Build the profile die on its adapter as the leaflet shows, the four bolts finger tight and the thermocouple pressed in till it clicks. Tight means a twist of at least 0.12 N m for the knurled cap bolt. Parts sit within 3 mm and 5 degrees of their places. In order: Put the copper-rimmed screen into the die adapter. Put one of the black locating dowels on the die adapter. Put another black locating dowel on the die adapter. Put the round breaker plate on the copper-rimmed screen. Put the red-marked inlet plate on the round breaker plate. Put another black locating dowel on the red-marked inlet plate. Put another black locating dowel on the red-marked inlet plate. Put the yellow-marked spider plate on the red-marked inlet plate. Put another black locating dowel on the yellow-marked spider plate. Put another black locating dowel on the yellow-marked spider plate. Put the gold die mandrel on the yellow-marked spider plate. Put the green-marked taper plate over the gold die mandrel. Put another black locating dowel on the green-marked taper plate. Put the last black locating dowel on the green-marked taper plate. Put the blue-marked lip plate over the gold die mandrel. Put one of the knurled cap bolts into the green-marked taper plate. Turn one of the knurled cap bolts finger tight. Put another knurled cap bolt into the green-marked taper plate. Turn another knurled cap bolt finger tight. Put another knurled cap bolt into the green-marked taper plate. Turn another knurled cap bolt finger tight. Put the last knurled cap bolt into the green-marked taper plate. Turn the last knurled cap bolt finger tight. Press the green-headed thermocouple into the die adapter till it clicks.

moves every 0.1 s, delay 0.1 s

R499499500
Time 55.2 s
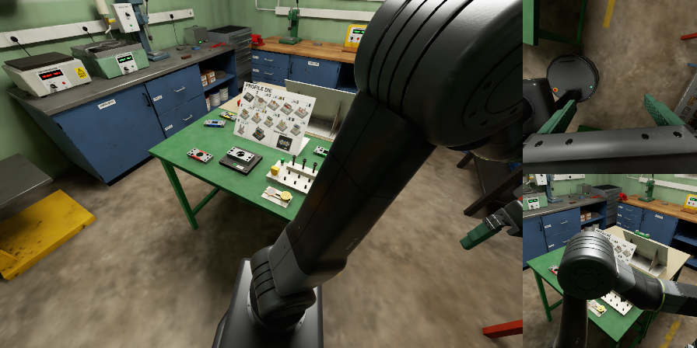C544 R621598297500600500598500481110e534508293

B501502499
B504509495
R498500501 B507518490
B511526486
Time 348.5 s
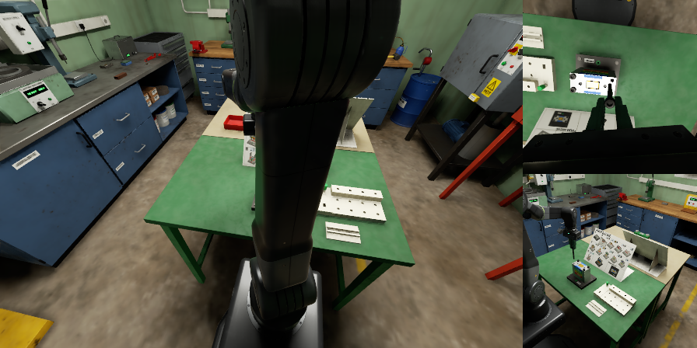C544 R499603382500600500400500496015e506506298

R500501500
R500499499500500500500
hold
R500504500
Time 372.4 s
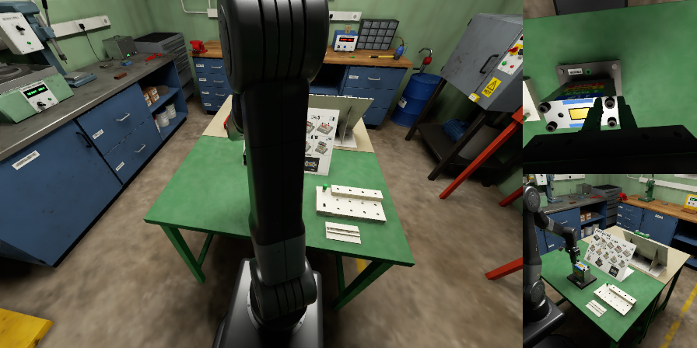C544 R498633382501600502400501509024e501509315

hold
hold
R500500499500500500489
hold
hold
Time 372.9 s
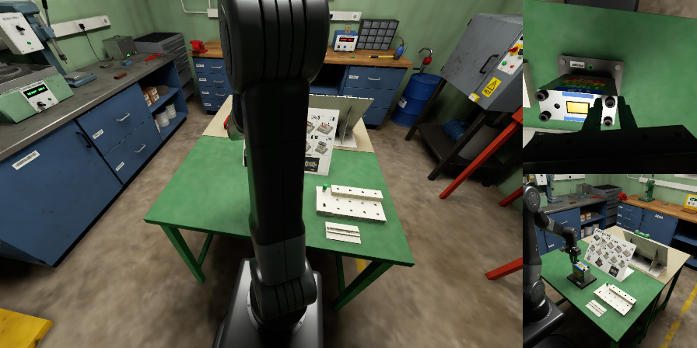C544 R499633382501600502400501499024e501509315

hold
R500500500500504500500
R501500499500525500500
R501500499501547500500
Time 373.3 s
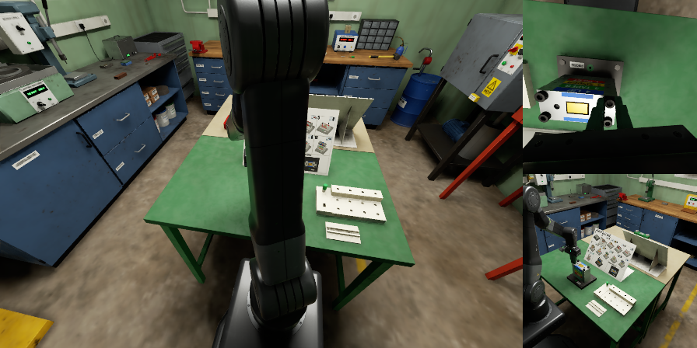C544 R498633382501600501400501501016e501509316

R501500499501556500500
R501500499500558500500
R501500499500558500500
R500500499500558500500
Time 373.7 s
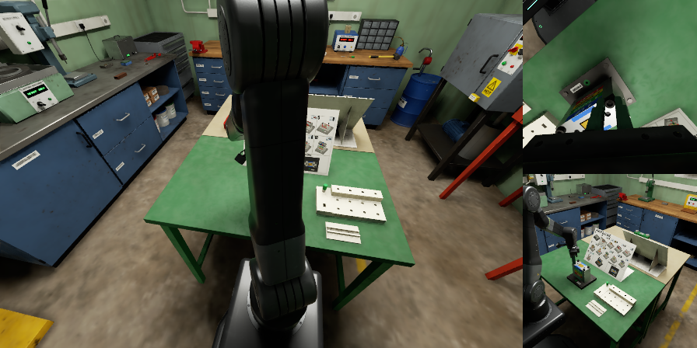C544 R499633382502600501430500572016e501509316

R500500499500559500500
R500500499500559500500
R500500499500558500500
R500500499500558500500
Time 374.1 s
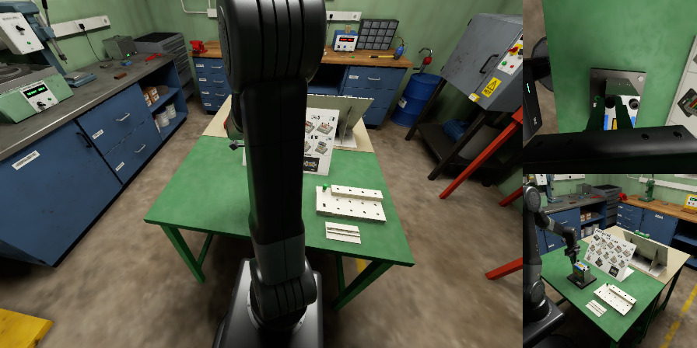C544 R498633382502600499512501599016e500510316

R500500499500558500500
R500500499500558500500
R500500499501559500500
R500500499501559500500
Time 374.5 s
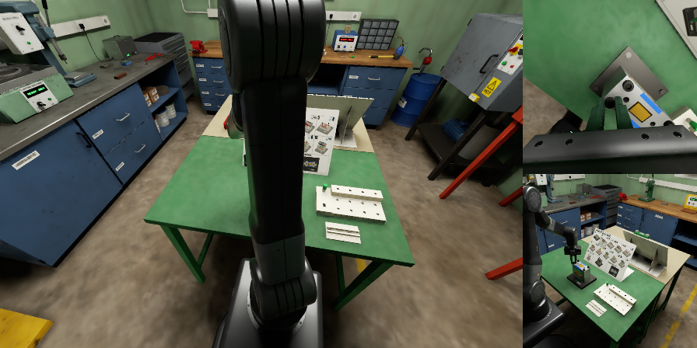C544 R498633382500600498584501554016e501510317

R500500499500558500500
R500500499500558500500
R500500500500558500500
R500500500500558500500
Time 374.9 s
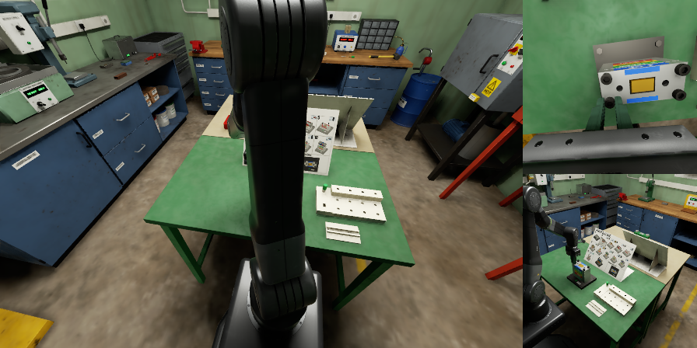C544 R498633382499600499595500468016e501510316

R500500500500558500500
R500500500501558500500
R500500500501559500500
R500500500500559500500
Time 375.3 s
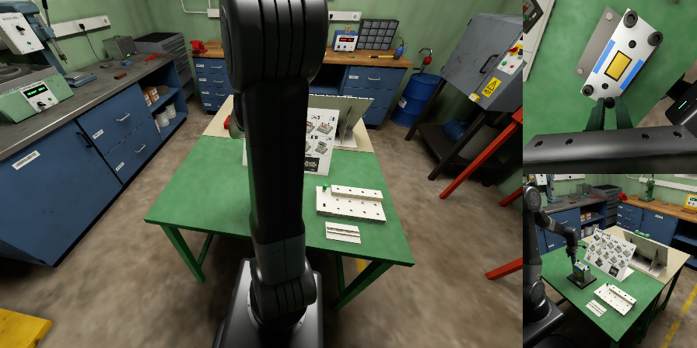C544 R498633382498600500535500406016e501509316

R500500500500558500500
R500500500501558500500
R501500500501558500500
R501500500501554500500
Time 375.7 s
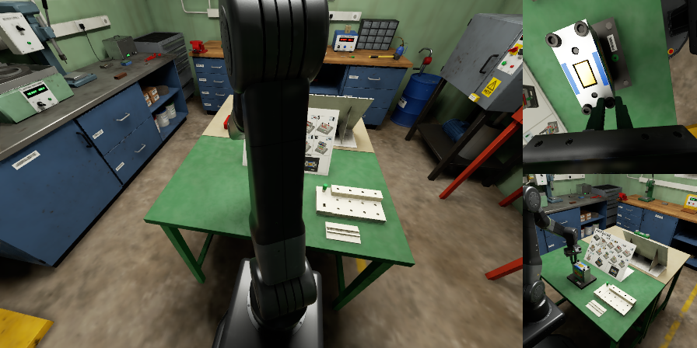C544 R498633382499600501449500414016e501509316

R501500500500534500500
R500500500500512500500
hold
hold
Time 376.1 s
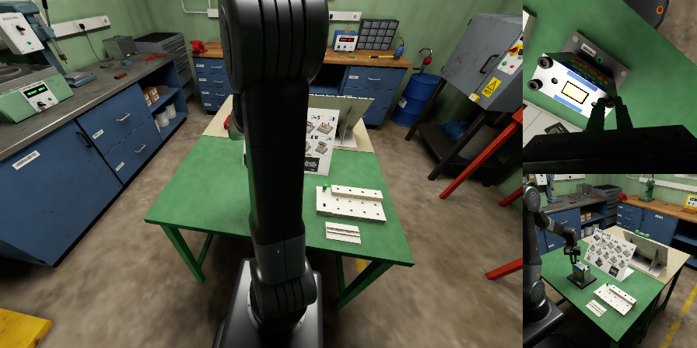C544 R498633382500600501413500451016e501509316

R500500500501500500508
hold
hold
hold
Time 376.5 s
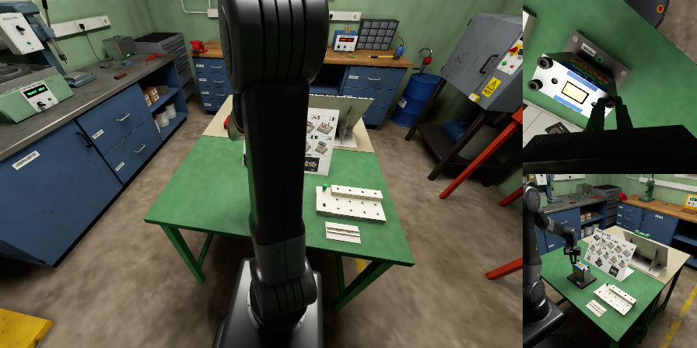C544 R498633382500600502413501451019e501509316

R501499499500496500500
R501499499500477500500
R500500499500457500500
R500500499499448500500
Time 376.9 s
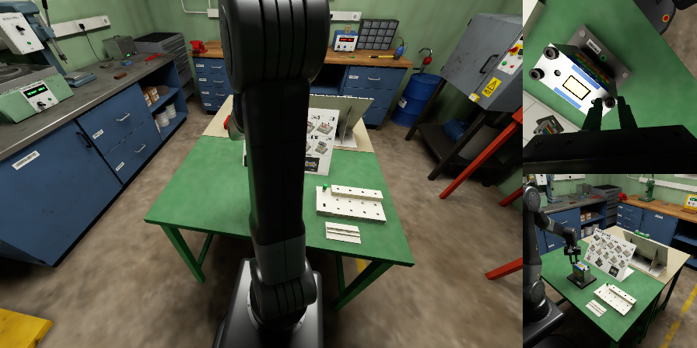C544 R498633382499600502427501431024e501509315

R500499499499447500500
R500499499500447500500
R500500499500446500500
R501500499500446500500
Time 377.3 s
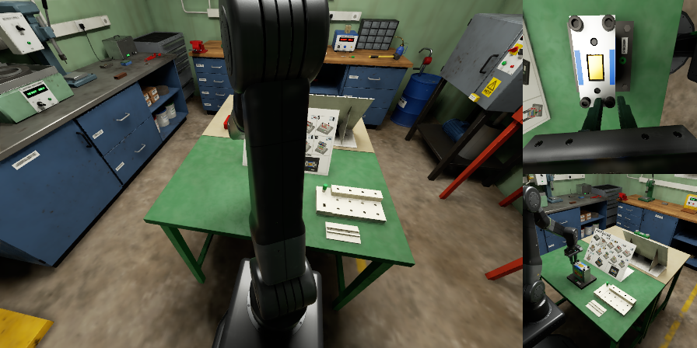C544 R498633382498600501500501400024e501509316

R501500499500446500500
R501499499499446500500
R500499499499447500500
R500500499500447500500
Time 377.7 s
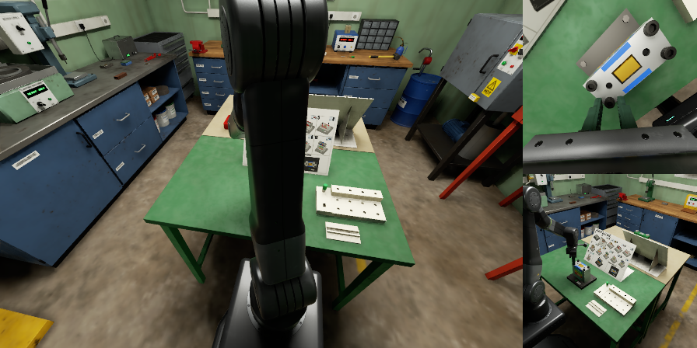C544 R498633382499600499573500432024e501510317

R500500499500446500500
R501500499500446500500
R501499500500447500500
R501499500500447500500
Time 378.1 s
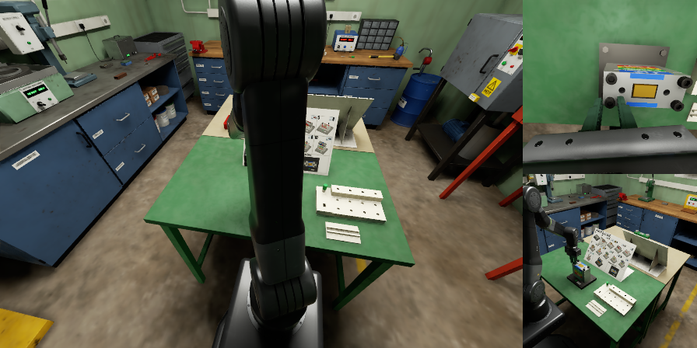C544 R498634382500600498600500506024e501510317

R500500499500446500500
R500500499499446500500
R501499499499450500500
R501499500500469500500
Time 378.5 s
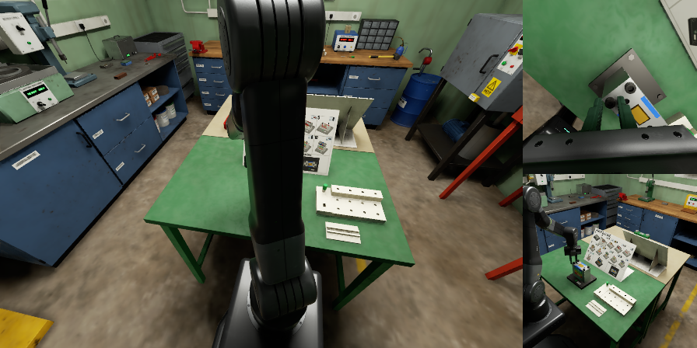C544 R498633382501600498564501577024e500510317

hold
R500500499
R500500499500500500500
hold
hold
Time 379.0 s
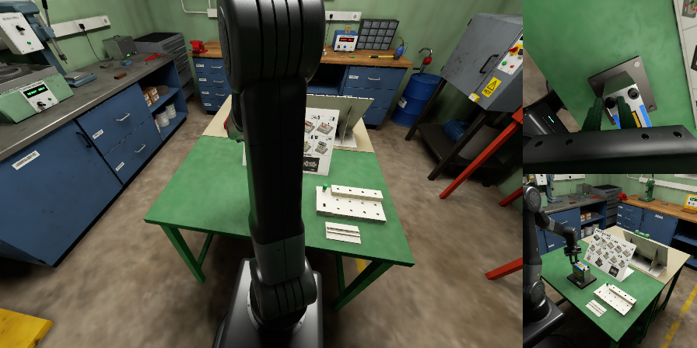C544 R499634382501600498549501587024e500510317

R501500499500500500476
hold
hold
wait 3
R500499499500504500500
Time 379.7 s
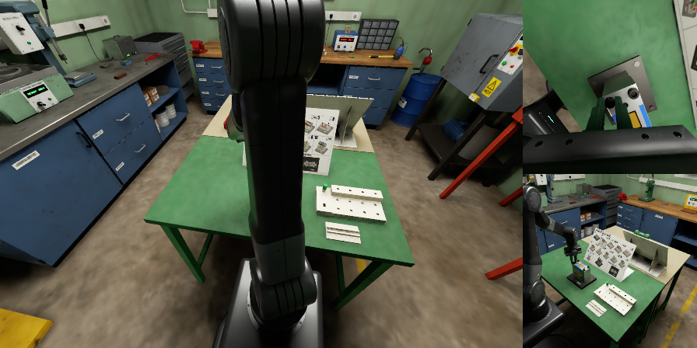C544 R499634382501600498549501587015e500510317

R500499499500523500500
R500499499501543500500
R500499499501553500500
R500499500500554500500
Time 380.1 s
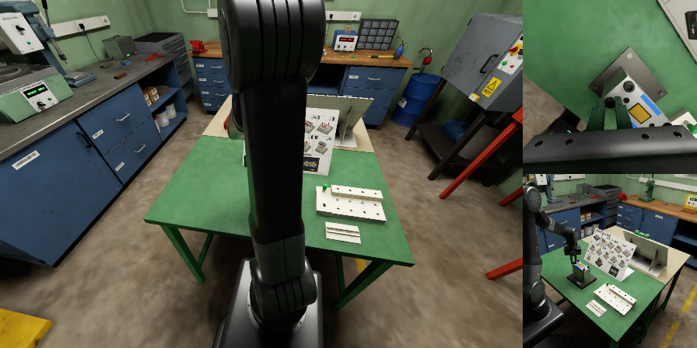C544 R498634382501600498582500558015e500510317

R500499500500554500500
R500499500501554500500
R500499500501554500500
R500499500500554500500
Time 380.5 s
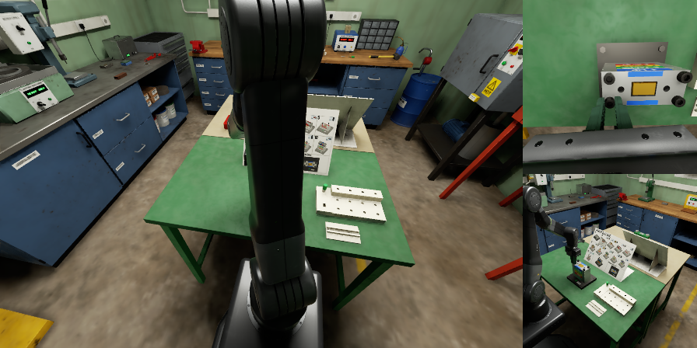C544 R498634382499600498598500479015e501510317

R500499500500554500500
R500499500501554500500
R500499500501555500500
R500499500500554500500
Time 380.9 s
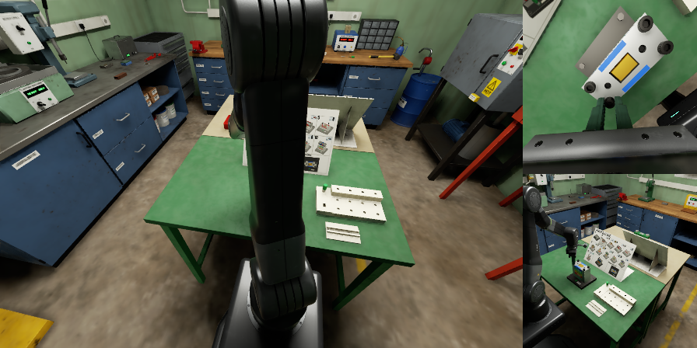C544 R498634382498600499551500414015e501510317

R500499500500548500500
R500499500501543500500
R500499500501540500500
R501499500500540500500
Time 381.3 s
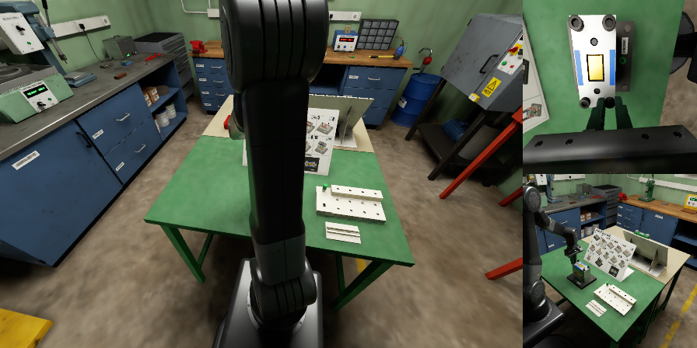C544 R498634382498600501483501401015e501509316

R501499500500540500500
R501499500501540500500
R500500500501540500500
R500500500500537500500
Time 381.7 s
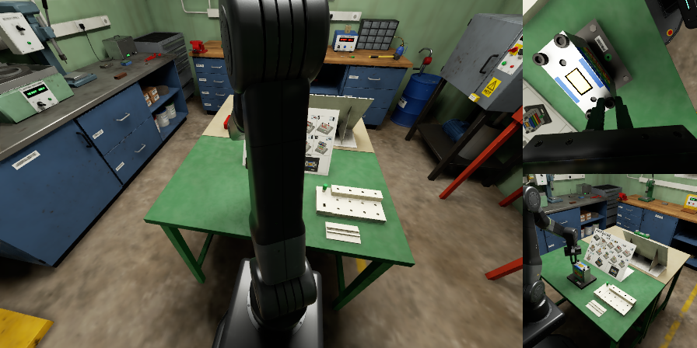C544 R498634382499600502430500428016e501509316

R501500499500523500500
R501500499500509500500
hold
hold
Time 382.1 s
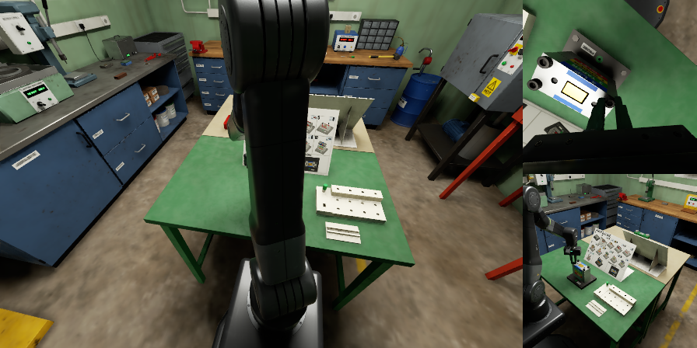C544 R498634382499600502413500450015e501509316

R500500499500500500514
R500500499500500500509
hold
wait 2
R501499500
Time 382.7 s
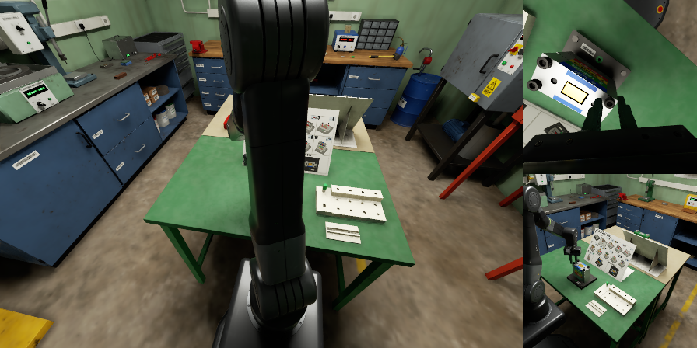C544 R498634382499600502413500450024e501509316

hold
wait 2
R502490499500498500506
R506479499500494499500
R519474500498481498500
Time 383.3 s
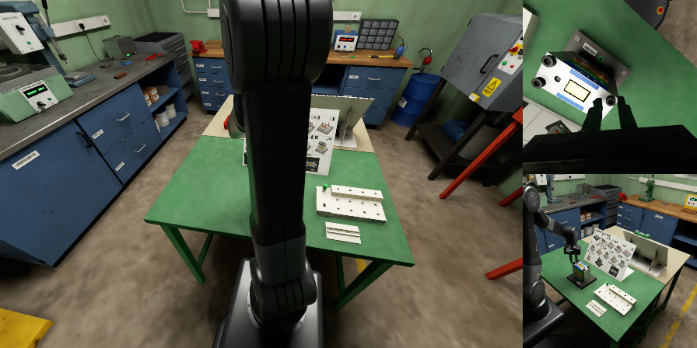C544 R499631382499600502414500448024e502509314

R532475501497469498500
R538483503497463497500
R539491503497460496500
R539498503497460496500
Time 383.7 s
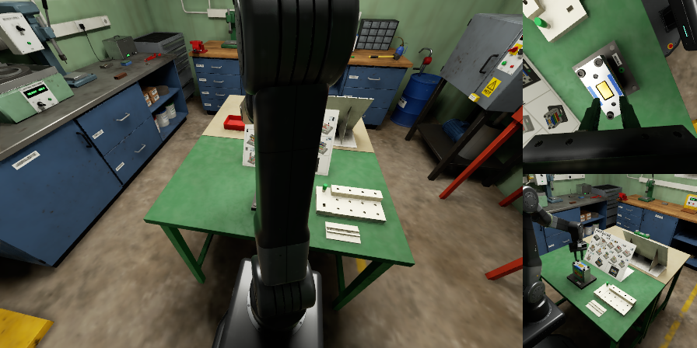C544 R512622383503600499447501415030e505508310

R540502503498460496500
R540504503500460495500
R539505503500460495500
R539507503501459495500
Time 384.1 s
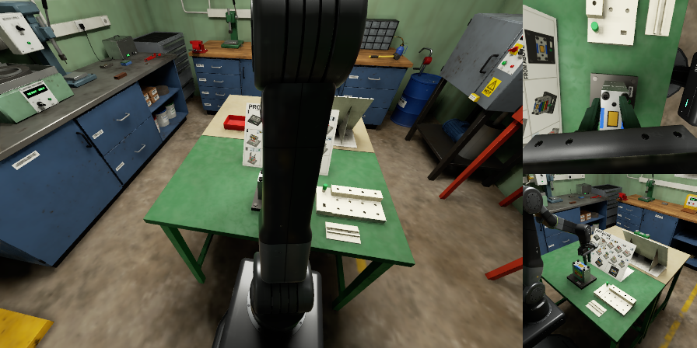C544 R530623384510600501506500400030e509508312

R539509504501459495500
R538511505502460495500
R537513505503460496500
R537517504503460497500
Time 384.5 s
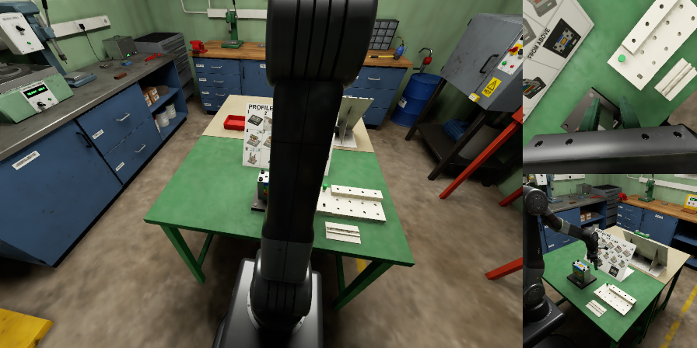C544 R547627387513599511562500422030e513509315

R536522504503461497500
R532528505504465497500
R526532503503471498500
R517534502502480499500
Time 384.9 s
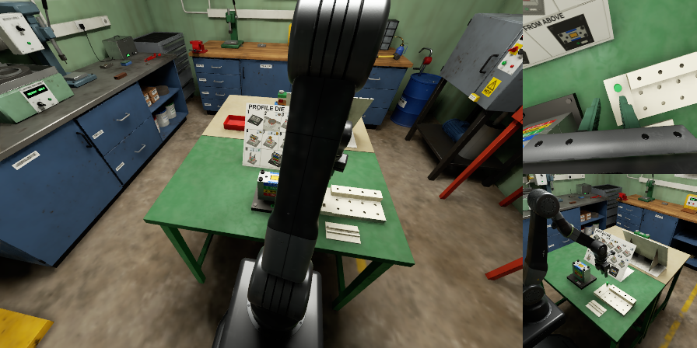C544 R562638389507597521594501466030e521512323

R510533501502488499500
R504528500501494499500
R501520499
R500510499
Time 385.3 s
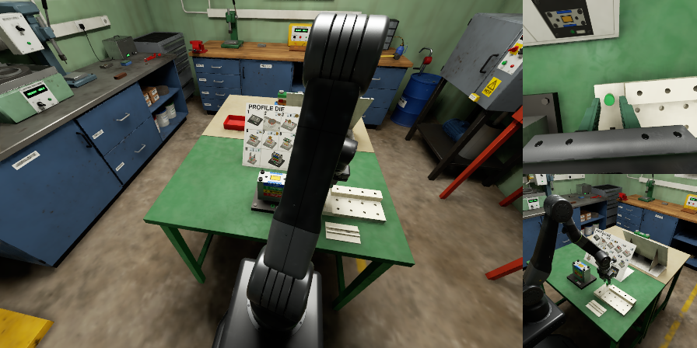C544 R566651389504597524598500482030e528518334

hold
R499499499
hold
hold
hold
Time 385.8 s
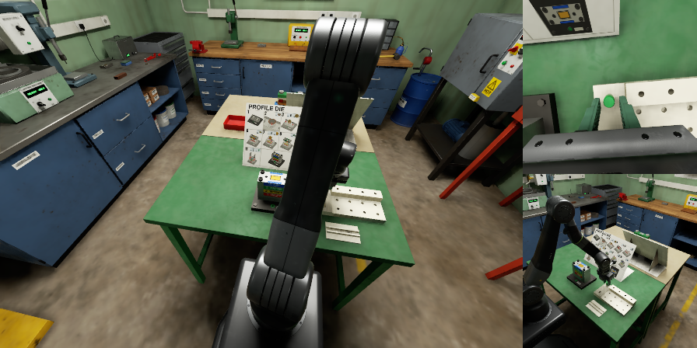C544 R566653389504597524598500482030e529519336

R499499499
hold
R499499499
hold
hold
R499499499500500500470
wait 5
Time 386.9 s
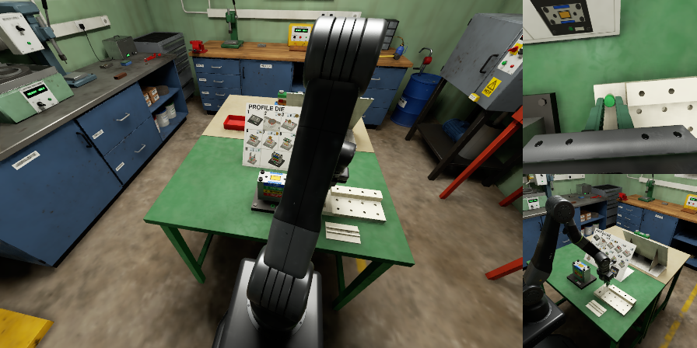C544 R565653389504597524598500482017e529519336

R500494499
R500484499
R496470498
R491454496
